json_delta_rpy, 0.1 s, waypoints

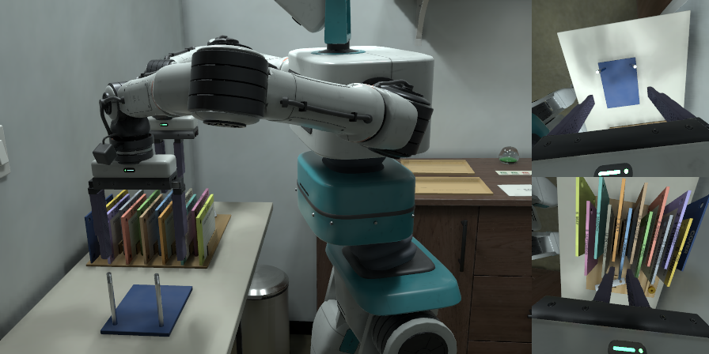R 401 -214 120, 0 0 -100, 97 -26 0, 26. L 448 127 116, 0 0 -100, 97 -26 0, 122. Base. Camera 360 1019 505, -14 -95 -29, -99 15 -3

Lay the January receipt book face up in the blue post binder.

{"right": {"position": {"x": 0.3, "y": 0.2, "z": -13.1}, "rotation": {"roll": 0.0, "pitch": -0.1, "yaw": 0.0}}, "left": {"position": {"x": 0.0, "y": 0.0, "z": 0.2}}, "base": {"forward": -0.4, "left": 0.1, "turn_left": 0.0}}
